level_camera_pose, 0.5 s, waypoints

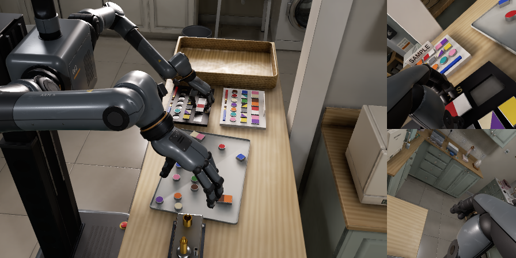R 6 582 540, 0 100 0, 91 0 -41, 96, tips 17 -13 122, 29 106 123, 6 107 125, -18 107 121. L 52 1003 1386, -3 100 1, -99 -3 16, 34, tips 17 -21 124, 26 -71 124, 6 -73 124, -13 -42 58. Base. Camera 1033, 1 63 77, 100 -2 0
R501646385500600500591500459096t500500500i500500500m500500500r500500500 L513751596497600501401497516034t500500500i500500500m500500500r500500500 B500500500

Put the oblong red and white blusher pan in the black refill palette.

R502646385 L513749596497600501401497516039t500502500i500494500m500498500
